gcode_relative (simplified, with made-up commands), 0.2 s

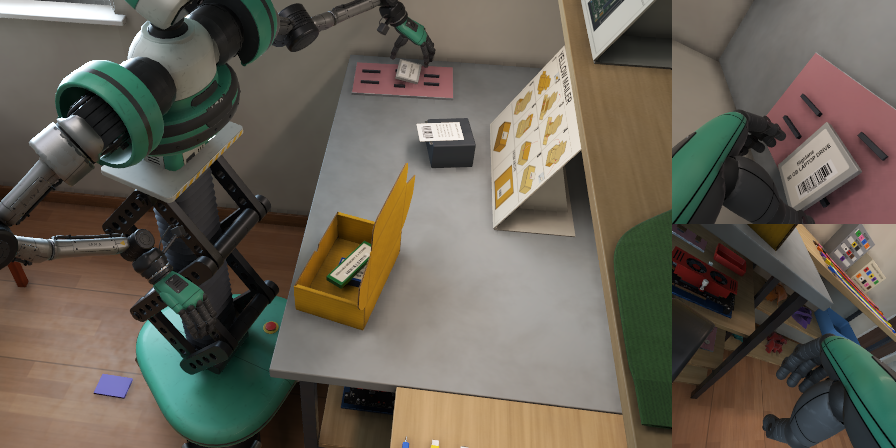R 157 -228 745, 19 -9 -98, 98 -8 19, 40, tips 15 19 124, 21 75 125, 4 75 126, -13 75 122, -27 77 109. L 201 827 857, -16 17 -97, -96 -26 11, 88, tips 15 4 124, 21 -98 126, 4 -98 125, -13 -99 122, -28 -98 106. Base. Camera 892 -953 2000, -34 63 -70, 89 47 -1

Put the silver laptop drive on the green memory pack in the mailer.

T1 G91 G1 X0.0 Y0.0 Z0.0 A0.0 B0.0 C0.0 S40.4
T2 G91 G1 X-0.6 Y4.6 Z-6.3 A-0.5 B0.5 C0.2 S87.8
